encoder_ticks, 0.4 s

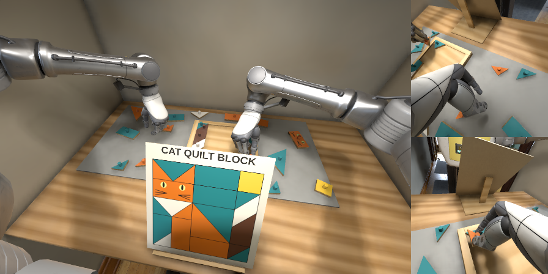R joints 77 38 -68 91 126 -97 -62, 519 -82 84, -24 -28 -93, -76 64 0, 1, tips 16 37 135, 17 61 136, 7 49 68, -11 47 60. L joints 89 66 -92 106 112 -75 -65, 585 305 93, 10 45 -89, 46 77 44, 11, tips 15 -32 134, 17 -70 136, 7 -47 80, -11 -43 71. Torso joints 639. Base. Camera 137 14 543, 69 11 -71, 16 -99 0
2921,2477,1276,3080,3482,945,1338,1,16,37,135,17,61,136,7,49,68,-11,47,60,3065,2803,999,3249,3321,1192,1309,11,15,-32,134,17,-70,136,7,-47,80,-11,-43,71,639,0,0,2048

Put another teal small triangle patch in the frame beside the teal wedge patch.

2921,2476,1276,3080,3481,945,1338,0,17,47,132,19,50,132,7,48,68,-11,46,60,3060,2832,941,3359,3357,991,934,11,15,-32,134,17,-70,136,7,-48,80,-11,-43,71,639,0,0,2048
